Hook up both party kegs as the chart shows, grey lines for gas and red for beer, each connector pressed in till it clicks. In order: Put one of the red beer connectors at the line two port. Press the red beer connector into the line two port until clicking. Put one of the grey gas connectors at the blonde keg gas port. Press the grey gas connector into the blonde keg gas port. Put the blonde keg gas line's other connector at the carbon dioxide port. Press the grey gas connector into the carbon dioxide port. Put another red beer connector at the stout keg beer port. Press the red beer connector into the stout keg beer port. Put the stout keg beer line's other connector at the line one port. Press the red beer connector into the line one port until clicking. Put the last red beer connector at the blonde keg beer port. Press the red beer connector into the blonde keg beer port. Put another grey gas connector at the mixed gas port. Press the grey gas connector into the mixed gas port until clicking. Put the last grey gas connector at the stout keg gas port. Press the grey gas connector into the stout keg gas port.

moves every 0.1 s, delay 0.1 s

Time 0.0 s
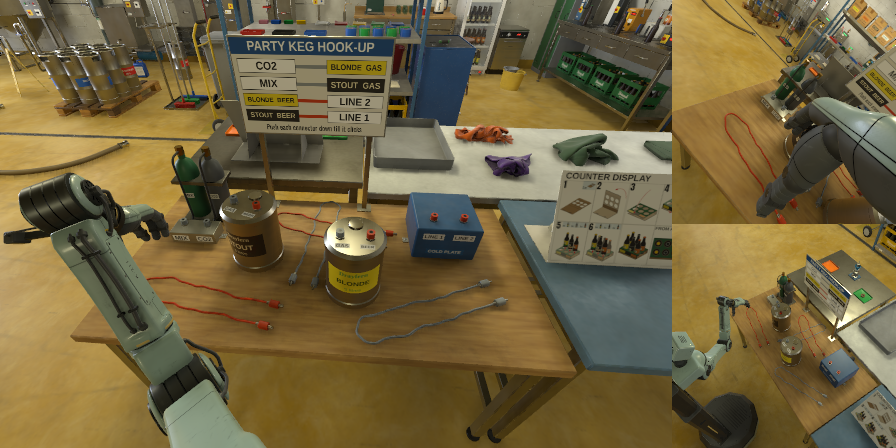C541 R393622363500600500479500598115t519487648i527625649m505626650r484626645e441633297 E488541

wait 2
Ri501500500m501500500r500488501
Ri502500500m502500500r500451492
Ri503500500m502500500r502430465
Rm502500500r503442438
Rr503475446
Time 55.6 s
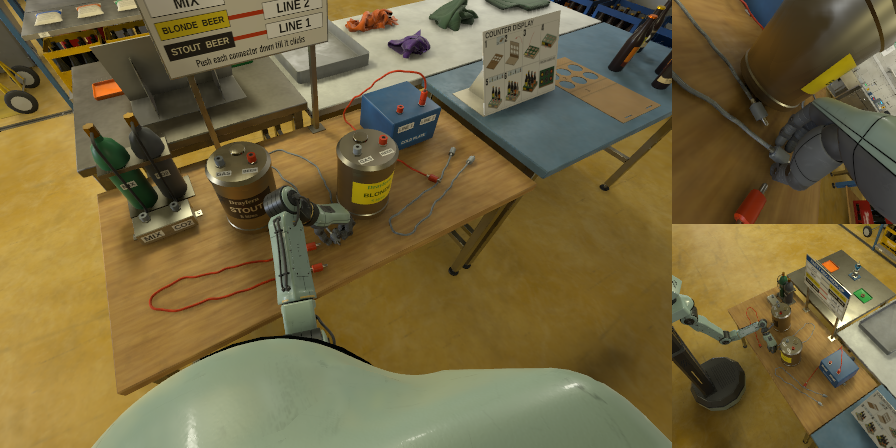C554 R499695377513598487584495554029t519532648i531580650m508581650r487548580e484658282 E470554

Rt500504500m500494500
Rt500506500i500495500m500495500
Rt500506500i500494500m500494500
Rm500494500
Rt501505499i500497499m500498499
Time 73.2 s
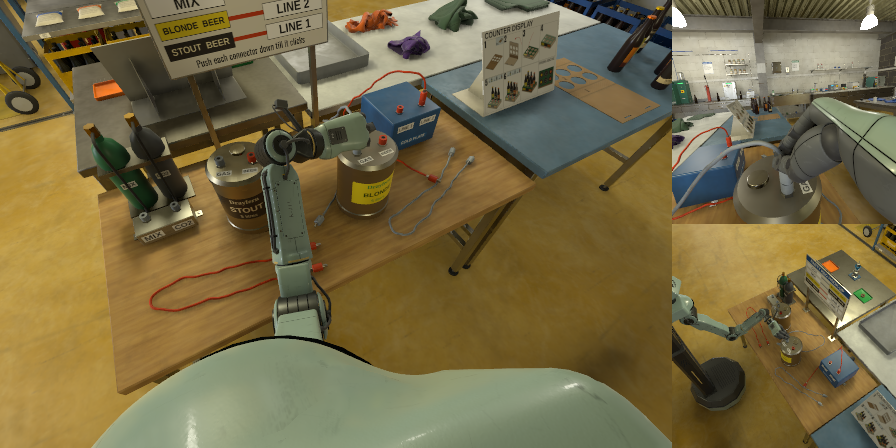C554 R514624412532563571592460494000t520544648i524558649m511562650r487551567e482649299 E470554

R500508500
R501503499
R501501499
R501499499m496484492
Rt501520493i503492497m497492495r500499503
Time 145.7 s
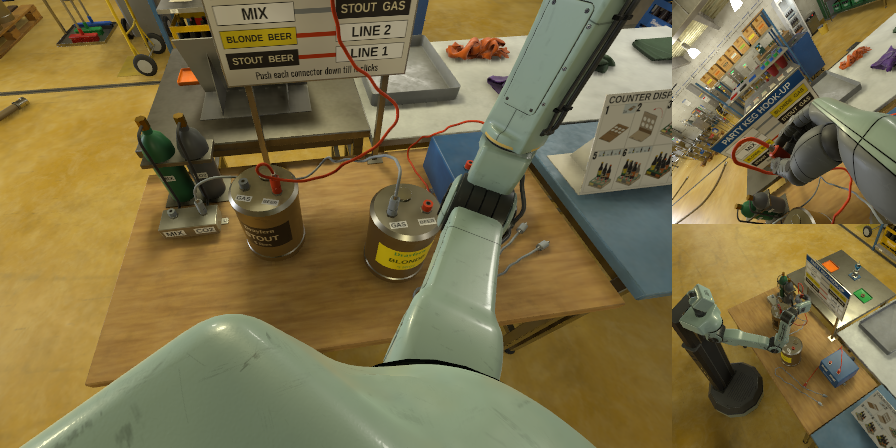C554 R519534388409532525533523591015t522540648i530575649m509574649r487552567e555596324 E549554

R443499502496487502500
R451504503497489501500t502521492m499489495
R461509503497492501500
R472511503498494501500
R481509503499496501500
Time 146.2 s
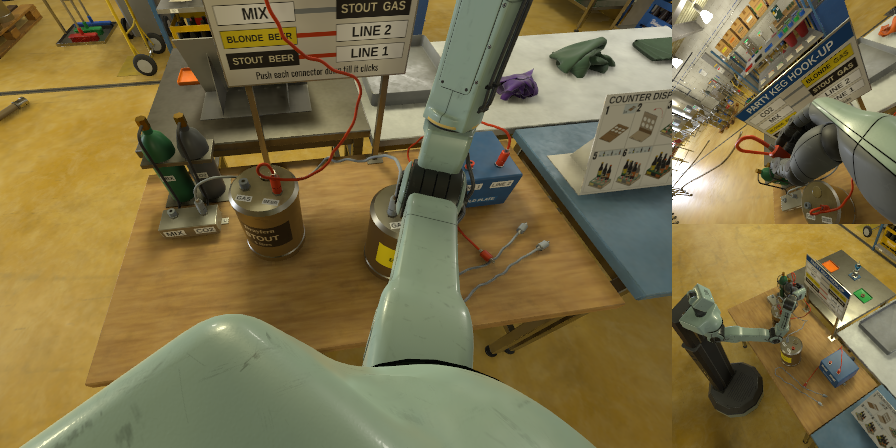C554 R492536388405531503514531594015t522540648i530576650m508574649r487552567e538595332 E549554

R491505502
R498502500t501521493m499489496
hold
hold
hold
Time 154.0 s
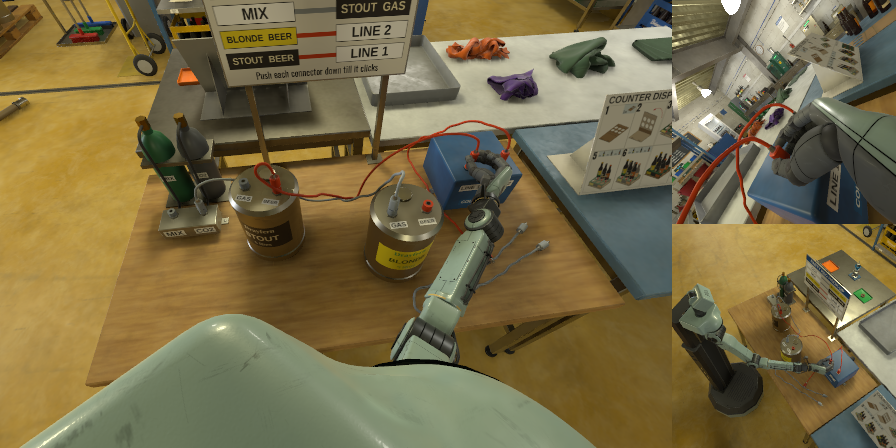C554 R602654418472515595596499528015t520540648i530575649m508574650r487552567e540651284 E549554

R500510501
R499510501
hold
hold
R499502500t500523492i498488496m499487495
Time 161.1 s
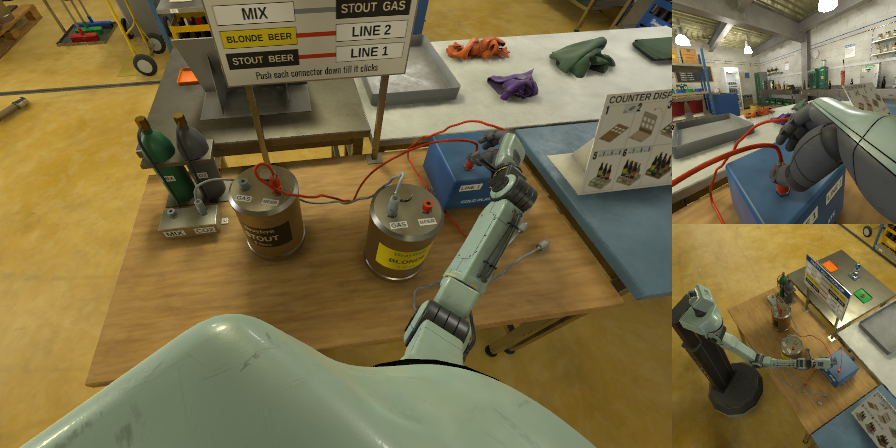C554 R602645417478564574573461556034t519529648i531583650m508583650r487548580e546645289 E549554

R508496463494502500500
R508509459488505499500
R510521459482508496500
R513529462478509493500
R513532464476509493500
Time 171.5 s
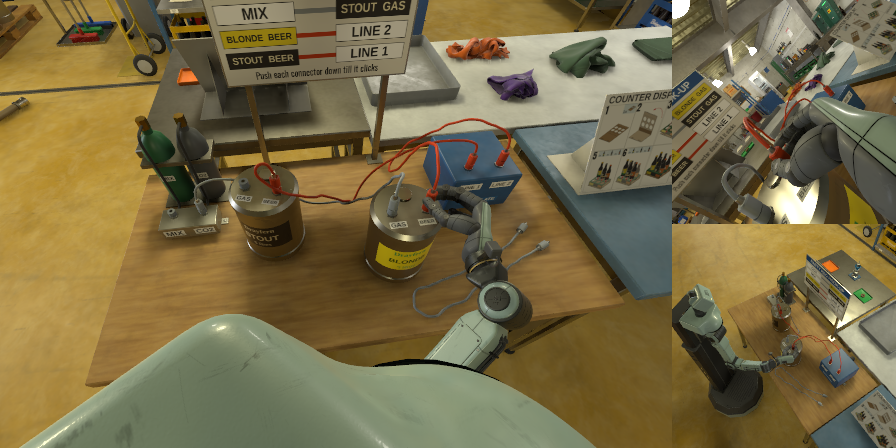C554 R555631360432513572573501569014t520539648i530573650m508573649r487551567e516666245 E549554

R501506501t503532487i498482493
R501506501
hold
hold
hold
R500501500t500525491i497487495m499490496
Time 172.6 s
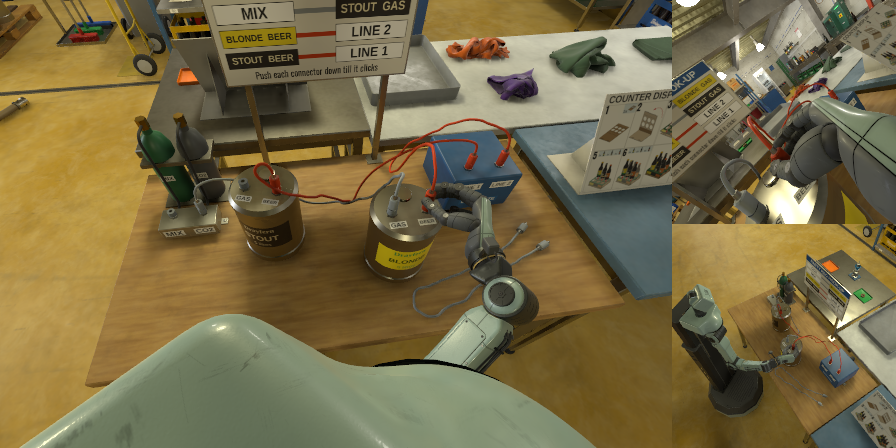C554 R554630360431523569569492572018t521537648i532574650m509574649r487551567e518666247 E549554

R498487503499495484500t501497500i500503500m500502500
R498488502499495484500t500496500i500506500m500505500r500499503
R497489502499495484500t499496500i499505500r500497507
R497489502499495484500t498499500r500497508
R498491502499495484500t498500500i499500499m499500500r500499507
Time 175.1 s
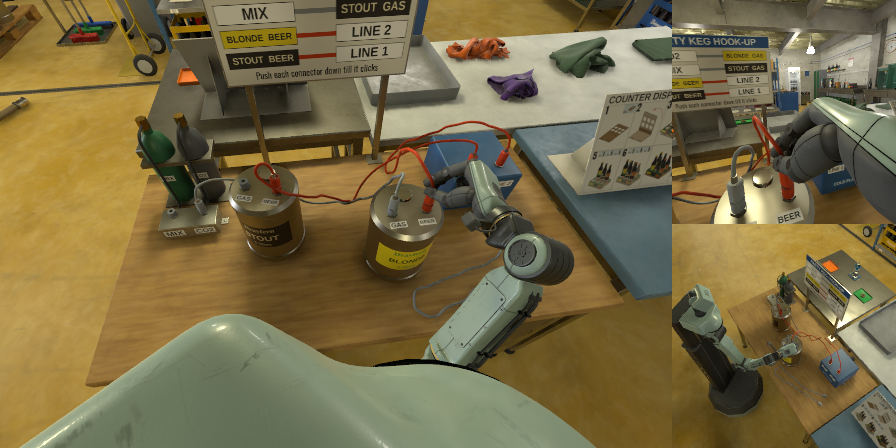C554 R552622362447564555539461583000t520544648i531555648m506560650r487548575e532661262 E549554

Rr500500497
Rr500501497
Rr500501497
R502502501r500501497
R503504501r500501497
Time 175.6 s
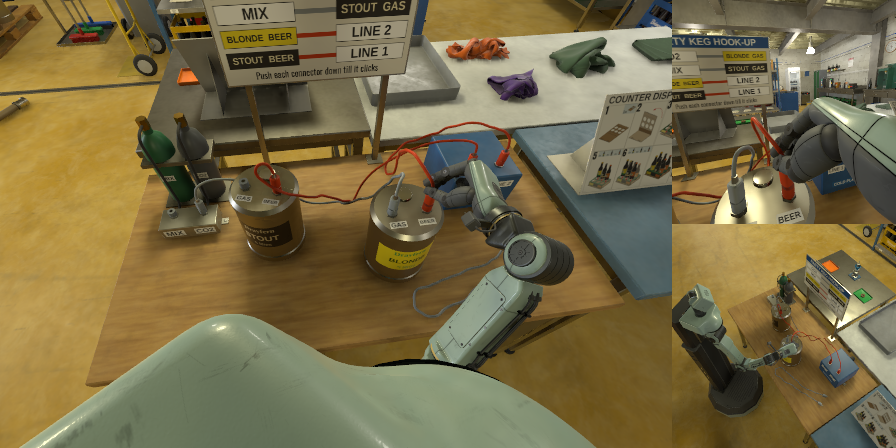C554 R552621362447564555539461583000t520544648i531556648m506560650r487549570e532661262 E549554

R503507501r500501498
R503510501r500502499
R503512501
R502514502
R502513502
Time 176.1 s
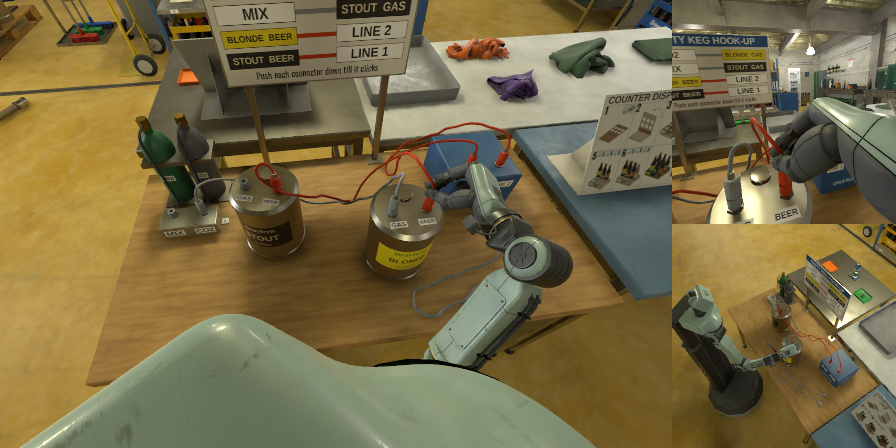C554 R553624362447564556539460583000t521545648i532556648m507561650r487552568e532662262 E549554

hold
hold
hold
hold
hold
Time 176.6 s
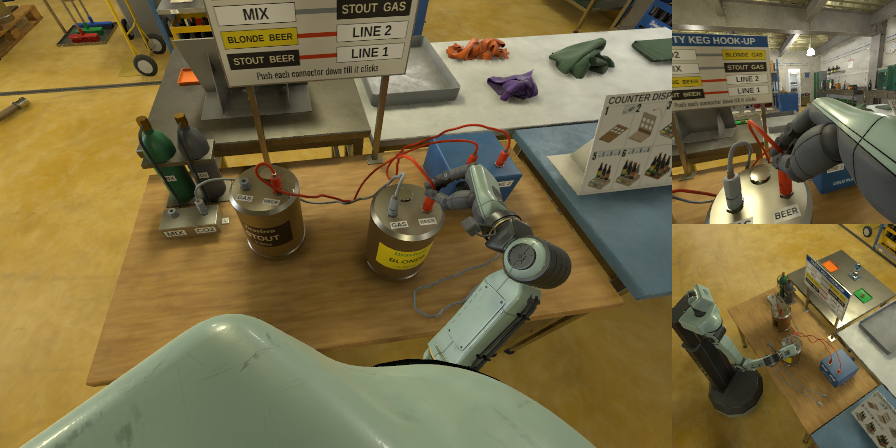C554 R554624362447564556539460583000t522546647i532556648m507561650r487552568e532662261 E549554

hold
R501507502
R500503501
R500501501
R500499501t501526489
R500499501t500517494i498498499m501493495r500499502
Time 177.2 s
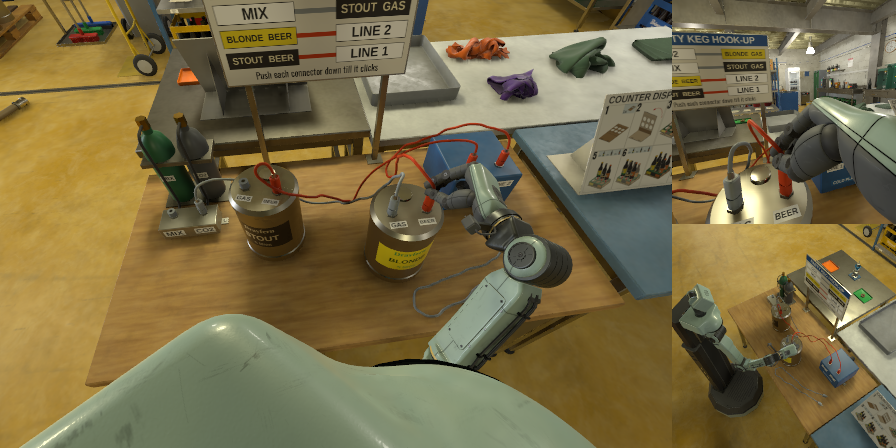C554 R553624362447564555539461583000t522546648i532556648m506561650r487552568e532662261 E549554

Rt499498499i499513501m501510499r500499506
Rt498486501i501521502m501520500r500496509
Rt497483501i499523500m500521500r500497508
Rt496484501i499520499r500499506
Rt499494500i498513498m500504500
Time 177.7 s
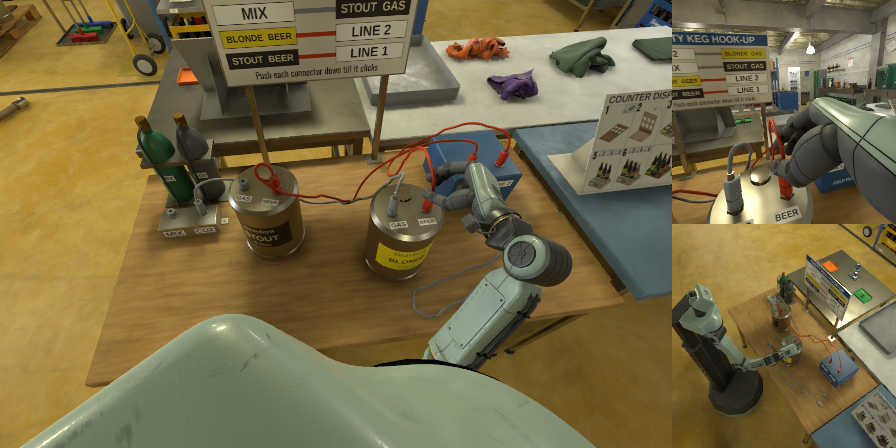C554 R553623362447564555539461583024t521534648i532576650m508579650r487548577e532662261 E549554

Rt500499500i499502500
Rt500502500i500497501
Ri501495501
R501499499
R505495494
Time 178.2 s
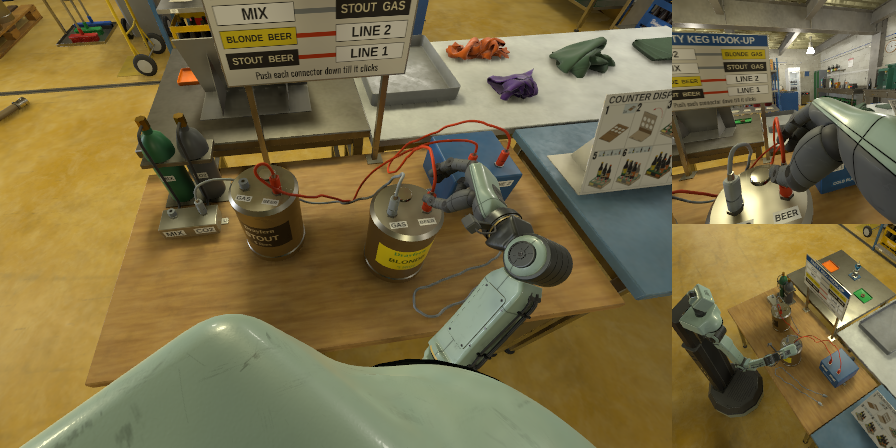C554 R553623362447564555539461583035t519529648i530584650m508583650r487549580e532662261 E549554

R511491488
R518487481
R523485479499501501500
R527489487495508504500
R530495498491515506500
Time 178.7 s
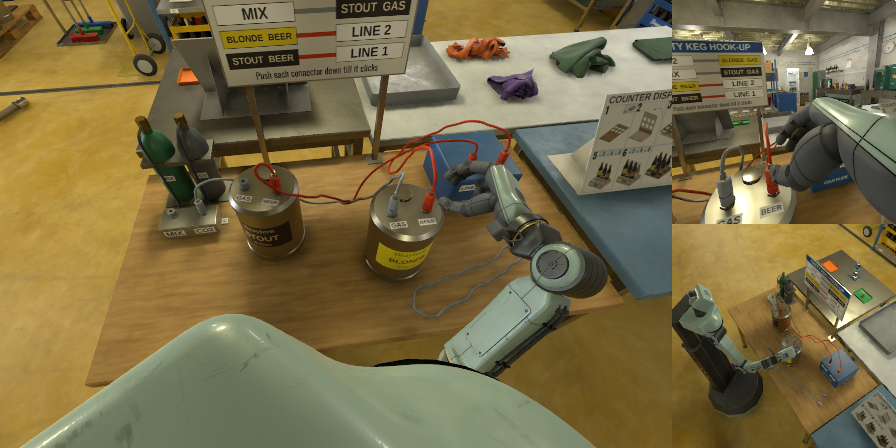C554 R560618355447564556540461583034t519530648i531583650m508583650r487549580e537660261 E549554

R529502509489519508500
R527505516489522508500
R526506517491524508500
R525505516493525508500
R523504515493524508500
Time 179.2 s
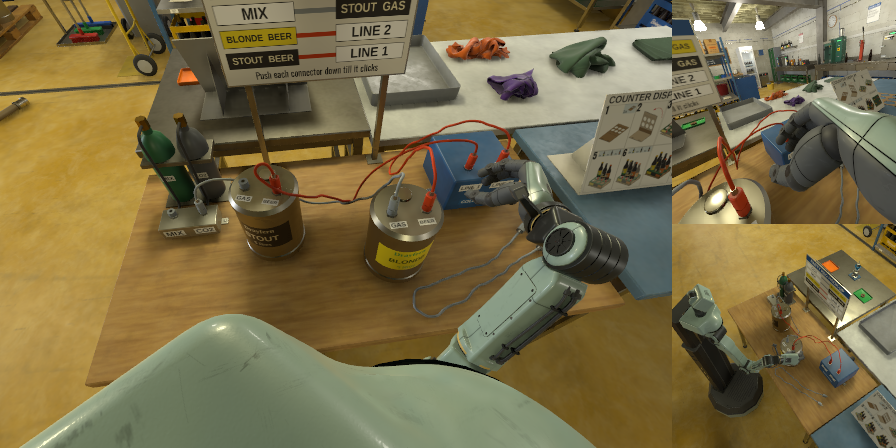C554 R577618359459567561572484567034t519530648i531583650m508583650r487549580e542657268 E549554

R521504514494523507500
R518504512496520506500
R514503509497516505500
R510503507497512503500
R506502505498508502500
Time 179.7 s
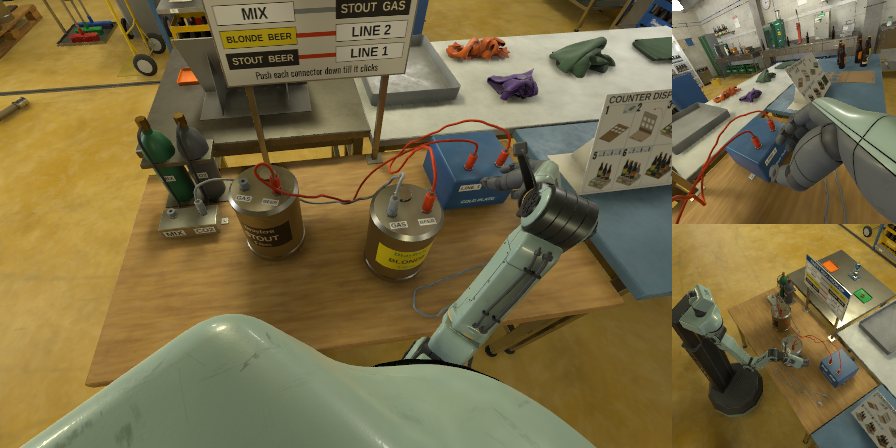C554 R588620365473569568593499537033t519530648i531583650m508583650r487549580e542654276 E549554

R503501503499504501500
R501500501
hold
hold
hold
B508500500
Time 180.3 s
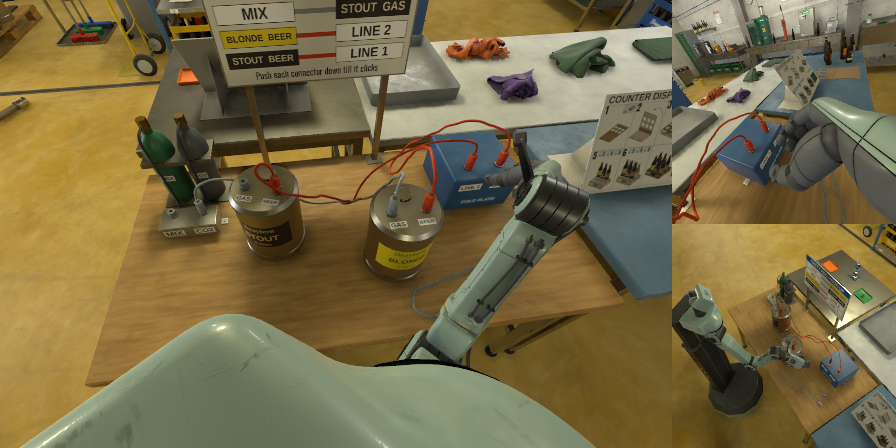C554 R590621367478570568596503528033t519530648i531583650m508583650r487549580e542653278 E549554

B521500500
B534500500
B544500500
B549500500
B547500500
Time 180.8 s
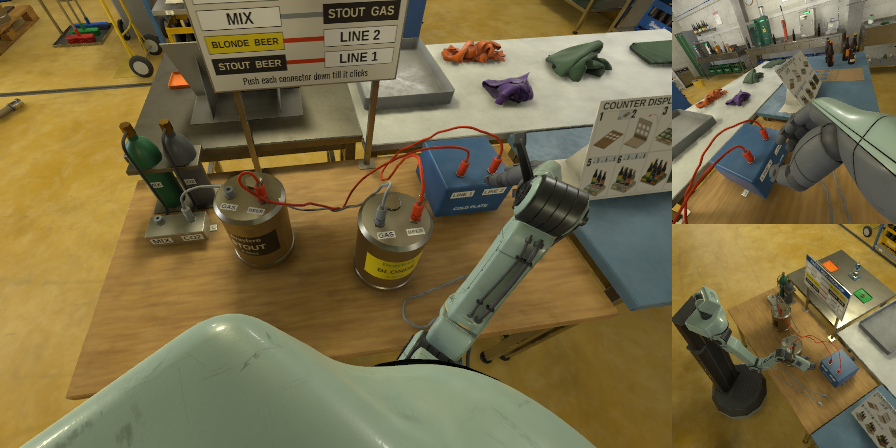C554 R590621367478570568596503528033t519530648i531583650m508583650r487549580e542653278 E549554

B540500500
B530500500
B517500500
hold
hold
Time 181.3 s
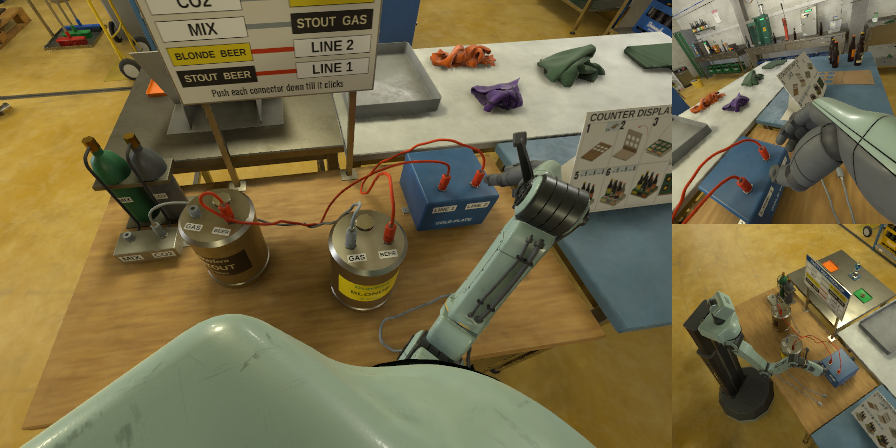C554 R590621367478570568596503528033t519530648i531583650m508583650r487549580e541653277 E549554

hold
hold
hold
hold
hold
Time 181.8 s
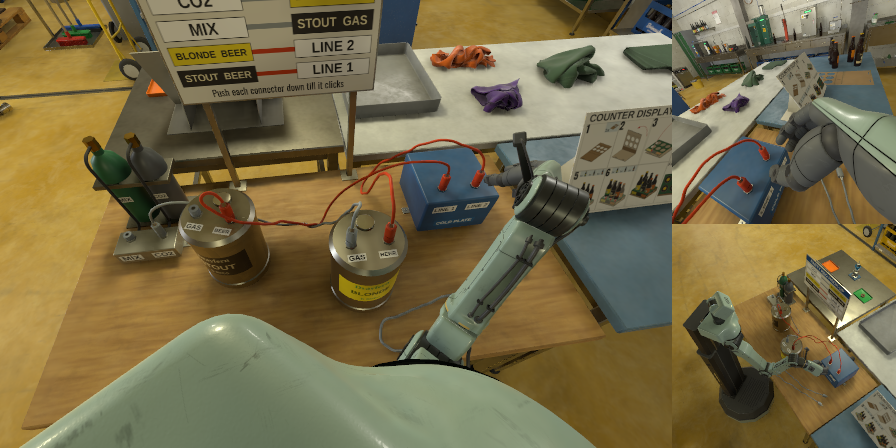C554 R590621367478570568596503528033t519530648i531583650m508583650r487549580e542653278 E549554

hold
hold
hold
R504508500499504502500
R507516499497509503500
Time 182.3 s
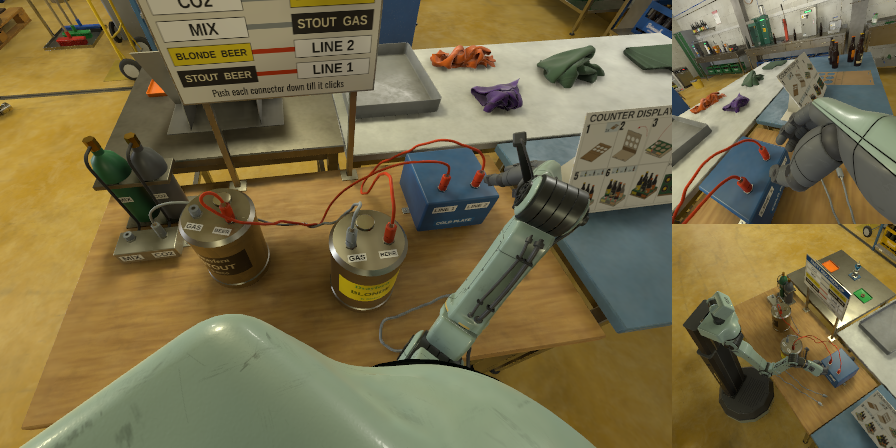C554 R590621367478570568596503528033t519530648i531583650m508583650r487549580e542653278 E549554

R512524499496513504500
R516531500495517506500
R520539500492521507500
R523545500490524507500
R524548499488525506500
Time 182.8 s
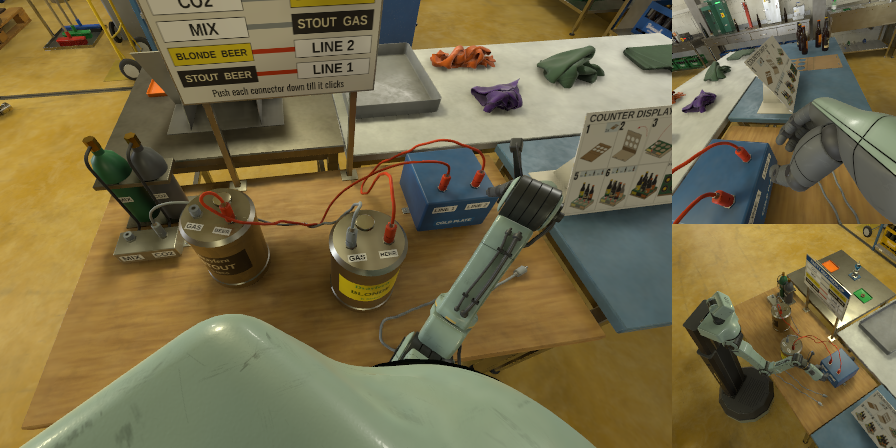C554 R598636367489574566599514500033t519530648i531583650m508583650r487549580e538654278 E549554

R524549497486524505500
R521548496484523504500
R518546494482522503500
R513541493482520502500
R509536492482518501500
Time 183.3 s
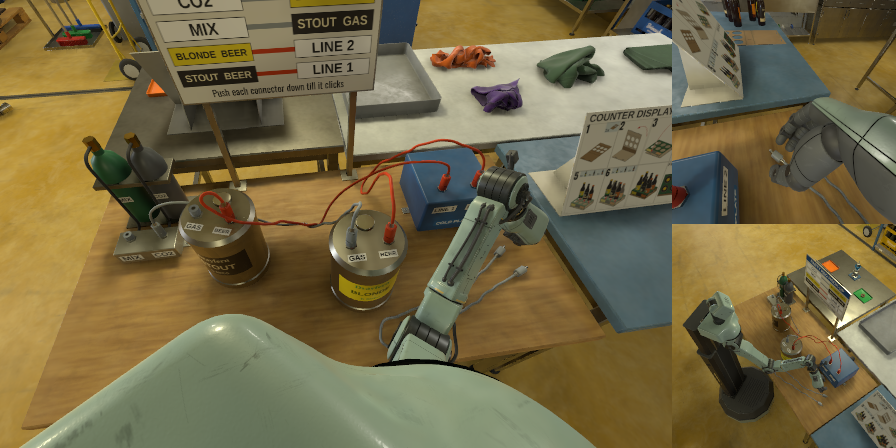C554 R611663364507589544587517453033t519530648i531583650m508583650r487549580e538650286 E549554

R505531493482515500500
R503526494484512499500
R503522496488508499500
R503517499492504499500
R503510500496502499500
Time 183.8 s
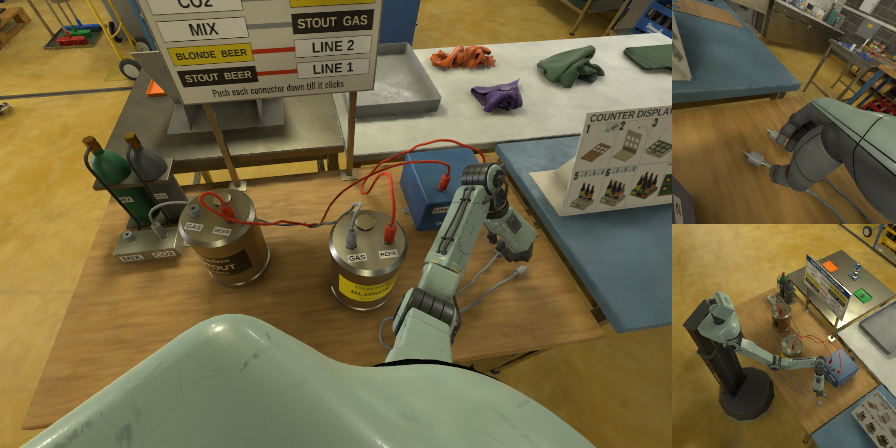C554 R615679359514598515572500431033t519530648i531583650m508583650r487549580e541642296 E549554

R501504500499501500500
hold
hold
R505503504
R510507508
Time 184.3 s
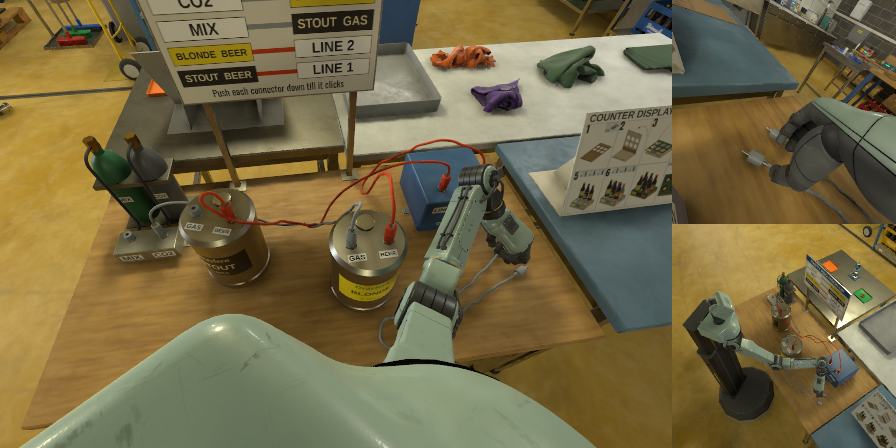C554 R616683359515598509570496429033t519530648i531583650m508583650r487549580e541641298 E549554

R512512510
R511516510501499499500
R508517508
R505518504i500499500m500499500
R503515502t500502500
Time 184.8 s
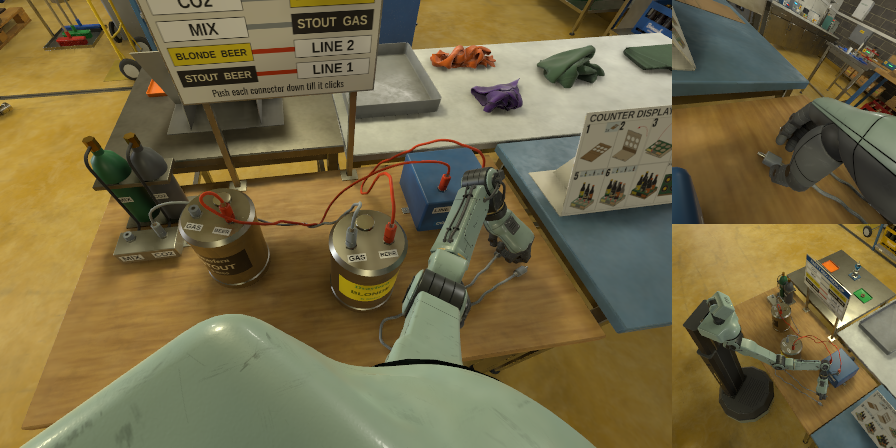C554 R621691364516598510570496429033t519530648i531583650m508583650r487549580e545636302 E549554

R501510501t501510498i499496499m500496499r500500498
R500505500t500501500i500499500m500499500r500499500
Rt501506499i499496500m500497499r500500499
Rt500496501i500501501m500501501r500500501
Rt500502500i500499500m500499500r500501500
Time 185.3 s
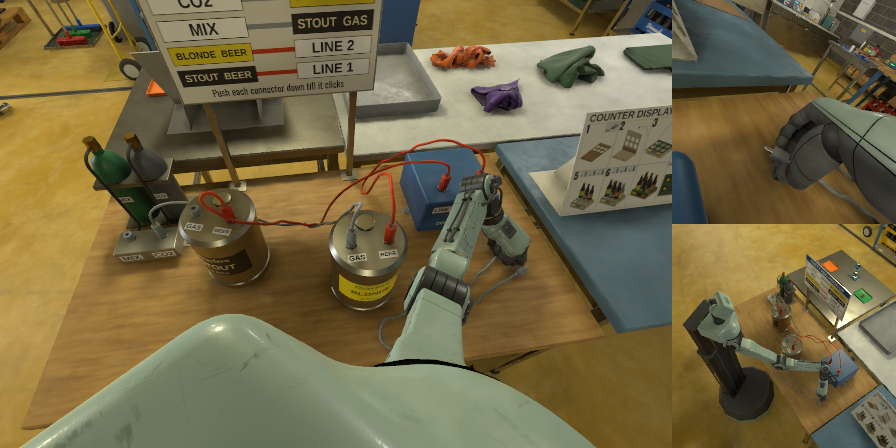C554 R622696364516598510570496429024t520536648i530579650m508579649r487548579e545635303 E549554

Rt500510498i500496499m500495499r500500497
Rt502520494i499490497m500490497
Rt502521493i499489497m500489496r500500496
Rt502518494i499489497m500490497r500500497
Rr500500497
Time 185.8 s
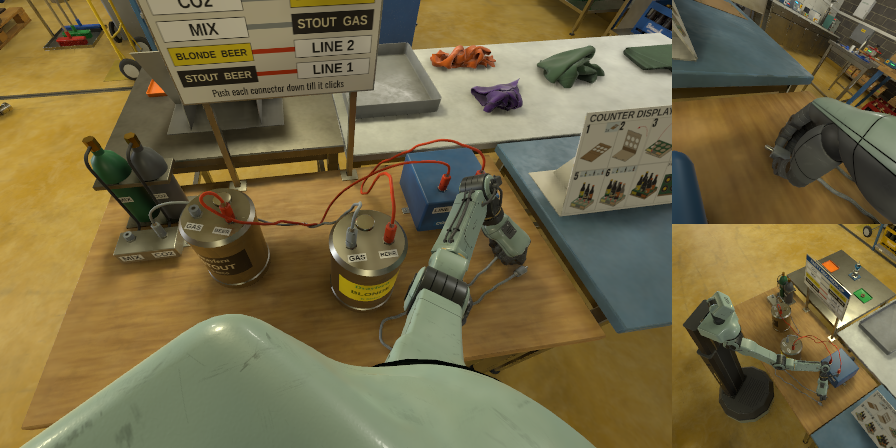C554 R622696364516598510570496429015t520541647i530576649m508576648r487549575e545635303 E549554

Rt502518494r500500497
Rt502520493i498490497m499490496r500501497
Rr500501497
R500498500
R499490500i499489497r500501497
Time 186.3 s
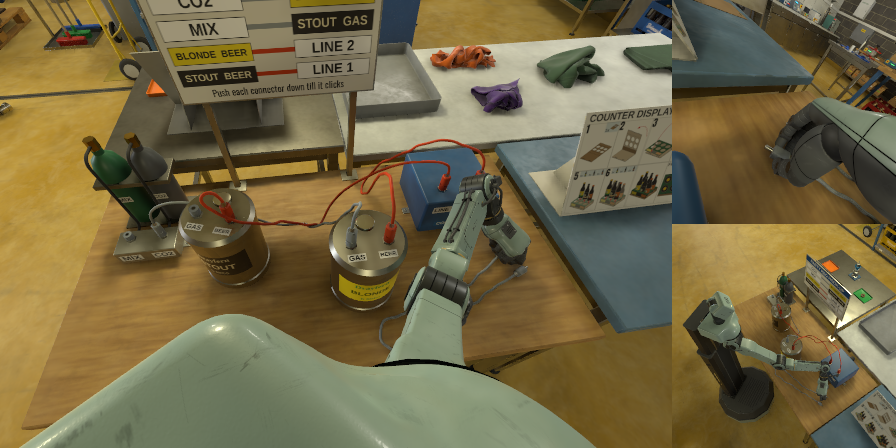C554 R622695364516598510570496429015t520541647i530576649m508575649r487550570e545635303 E549554

R498480499
R496473498503498500500
R495470497506495501500r500501499
R494469495507494501500
R493468494508494501500
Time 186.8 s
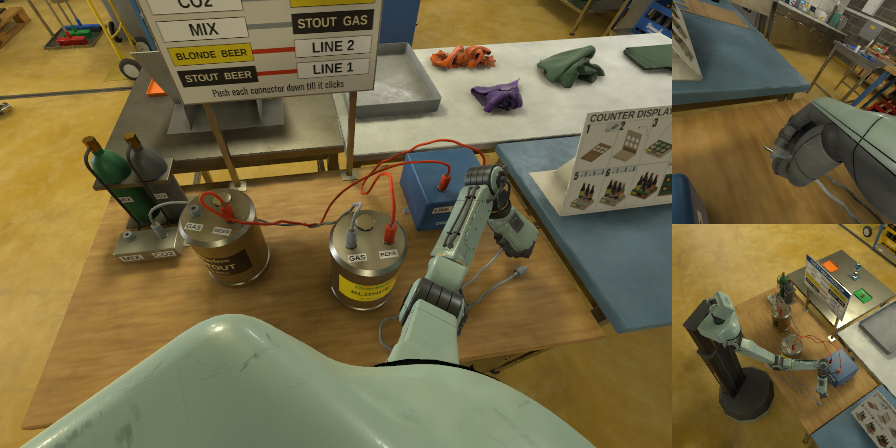C554 R620682364515597517574501433015t520541647i530576649m508575649r487551567e543639299 E549554

R492468494508493501500
R491467494509493501500
R490465493510492501500
R488463492512490501500
R487461491513489502500
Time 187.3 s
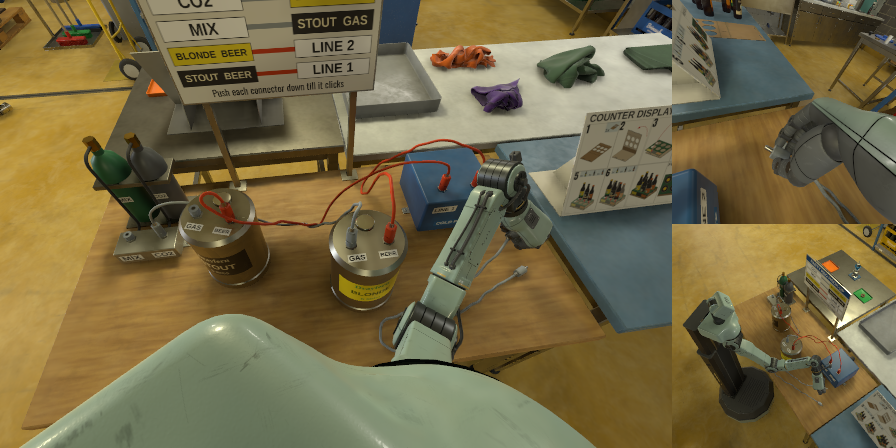C554 R614663361510593536583513445015t520541647i530576649m508575649r487551567e541647290 E549554

R484458490515488502500
R482455489517487502500
R480452487518486502500
R477450486520484503500
R475450485521483503500
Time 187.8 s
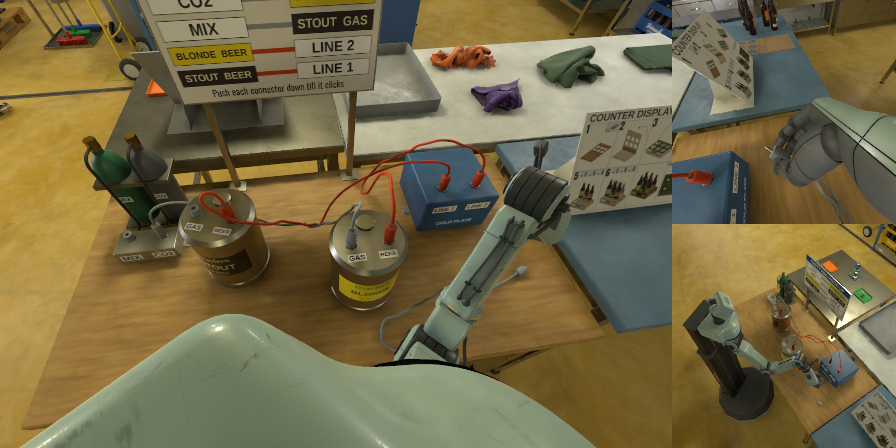C554 R604638356495577564592528474015t520541647i530576649m508575649r487551567e541652281 E549554

R474452485521482503500
R473454485521482503500
R473456485521483503500
R472458485522483503500
R470460485522482503500
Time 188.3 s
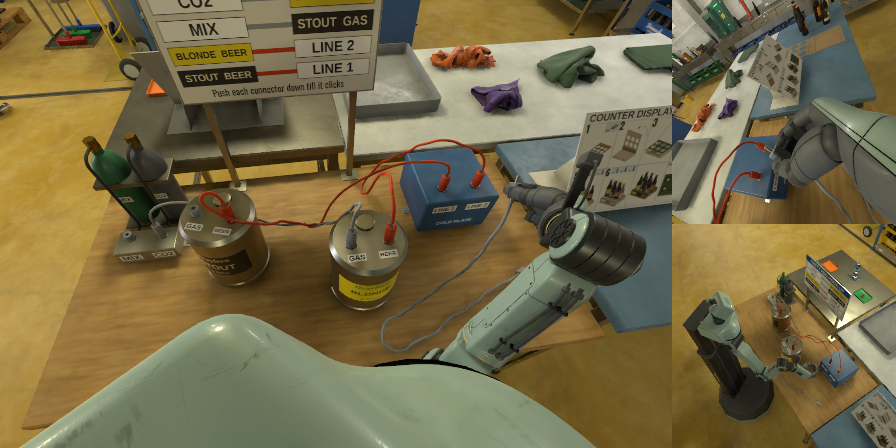C554 R587611348468546583593533517015t520541647i530575649m508575649r487551567e546654270 E549554

R469460484522482503500
R467462484523481504500
R465464484523481504500
R465466484523482503500
R466469484522482503500
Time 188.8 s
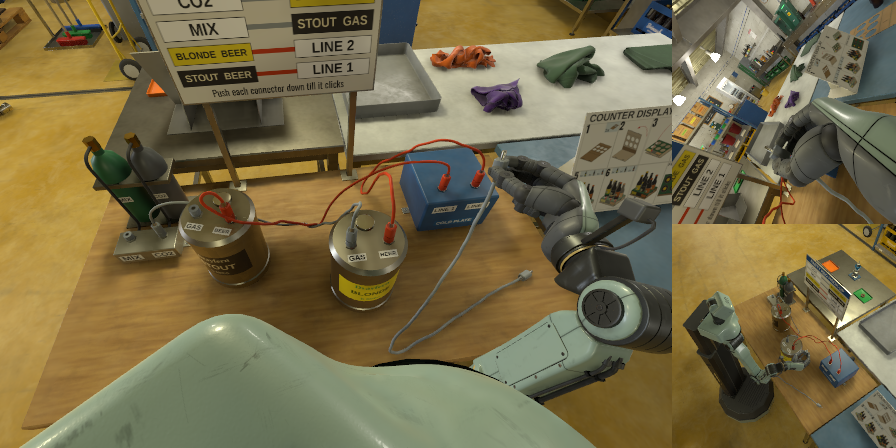C554 R567588339439510579579521558015t520541647i530575649m508575649r487551567e545658259 E549554

R470475486520484504500
R476481489516487503500
R481486492513490502500
R487490495509493502500
R494495498
